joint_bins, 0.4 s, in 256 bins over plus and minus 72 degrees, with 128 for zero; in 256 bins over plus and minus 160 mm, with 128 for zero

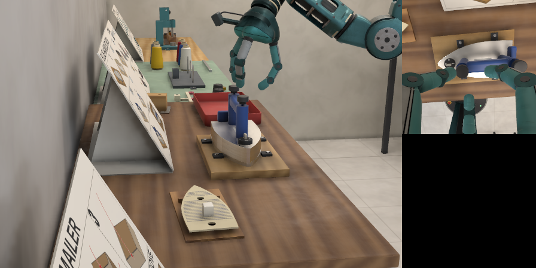R joints 6 27 100 41 -98 120, 566 28 187, 19 3 -98, -38 -92 -10, 52, tips 0 -31 151, 31 18 152, -31 18 152. Torso joints 786. Base. Camera 556 1303 452, 8 -95 -29, -100 -9 0

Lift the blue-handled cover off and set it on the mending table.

141 110 142 146 123 56 94 128 128 128 128 128 128 128 128 128 128 128 128 128
